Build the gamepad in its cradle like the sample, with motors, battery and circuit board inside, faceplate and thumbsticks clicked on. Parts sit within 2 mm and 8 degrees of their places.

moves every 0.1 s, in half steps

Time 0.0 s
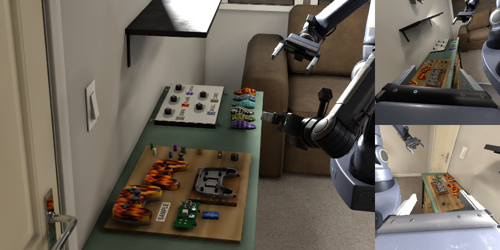C523 R590648714449530419414475545110e665575729 L564646585474527593591540514110e627580568

R501500501 L501498501
B501505501
B504518505
R501498496 B507532508
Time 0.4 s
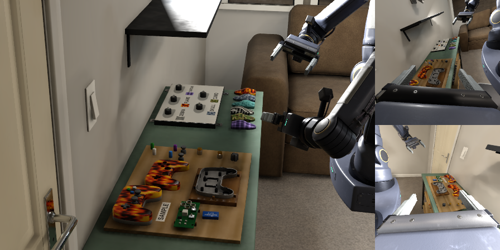C523 R588648712450530419414475544110e663575726 L564645583473527593590540515110e626580565

B509538510
B508534509
B505522506
L505496507
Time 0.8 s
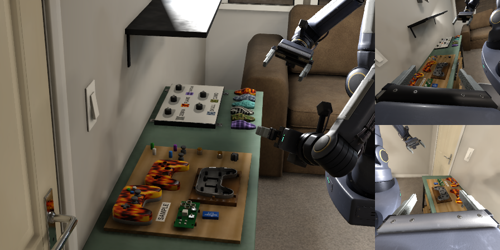C523 R580648694452531418413475542110e655575713 L559646565471526592590539517110e622580551

hold
hold
hold
hold
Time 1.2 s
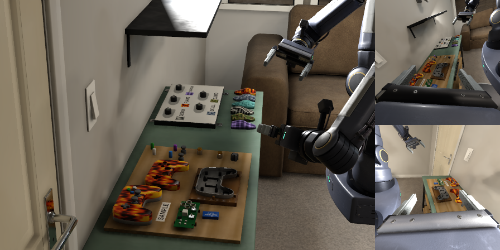C523 R581648696452530418413475542110e655575713 L560646566471527592590540517110e622580551

hold
hold
hold
R500500500
R493502502500502500500
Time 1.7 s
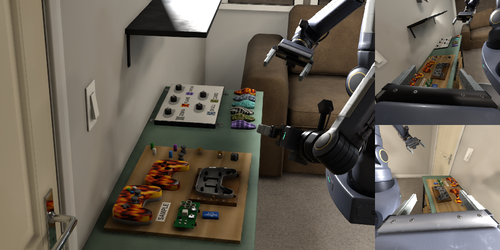C523 R581648696452530418413475542110e655575713 L560646566471527592590540517110e622580551

R479504505501506501500
R464508508503510500500
R451510510503514500500
R438514512504520498500
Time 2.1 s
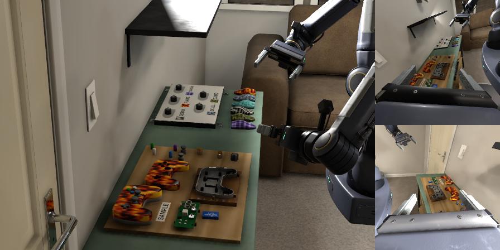C523 R573650697446532422416474548110e653576716 L560646566471527592590540517110e622580551

R423518514504524496500
R414522514503528494500
R407526516501532493500
R403532515502534489500
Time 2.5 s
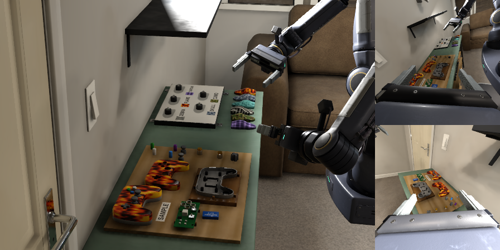C523 R552656701432536437428478565110e646578722 L560646566471527592590540517110e622580551

R403538512502536486500
R410544508500538482500
R417550503502540477500e440514510
R429556495500538473500
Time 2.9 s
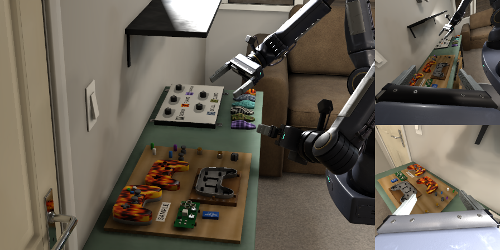C523 R533666702424548457445487582110e634582727 L560646566471527592590540517110e622580551

R443564489501538469500
R458572484502538464500
R473572479502536462500
R492564476502534462500
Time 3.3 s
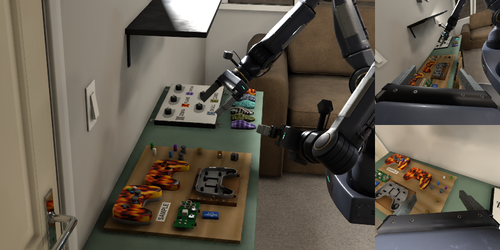C523 R524682698431568477467498595110e620586726 L559646566471527592590540517110e622580551

R506558478502532462500
R517550481502528464500
R526546480504526466500e459510477
R530538476505522467500
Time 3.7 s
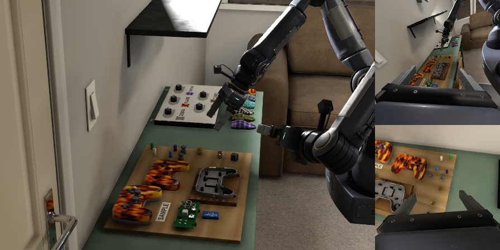C523 R528693693448585492488503599110e610589724 L560646566471527592590540517110e622580551

R533532476505518470500
R532526480504514474500
R529518483503512479500
R525512487503508484500
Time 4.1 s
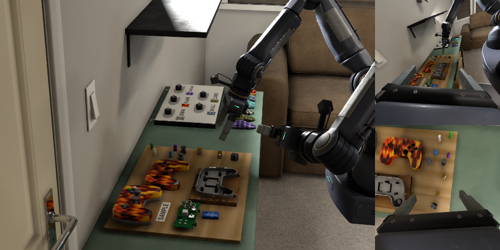C523 R533698689463593498498501600110e605591721 L559646566471527592590540517110e622580551

R517508493502504491500
R508504497501502496500
hold
R501498501
hold
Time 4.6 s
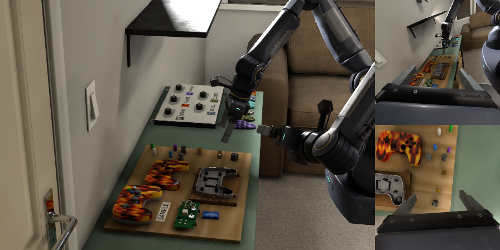C523 R535699688468595500500500600110e603591720 L560646566471527592590540517110e622580551

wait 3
R503498503
hold
hold
R500500500500500500460
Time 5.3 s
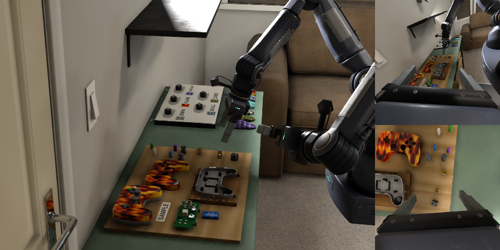C523 R535699688468595500500500600110e603591720 L560646566471527592590540517110e622580551

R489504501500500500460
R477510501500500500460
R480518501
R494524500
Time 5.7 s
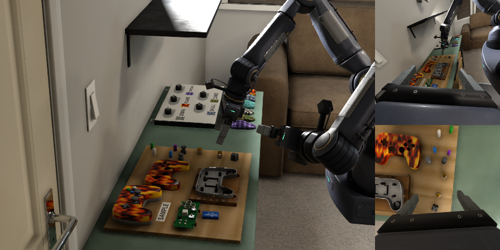C523 R531702688468595500500500600091e600594720 L559646566471527592590540517110e622580551

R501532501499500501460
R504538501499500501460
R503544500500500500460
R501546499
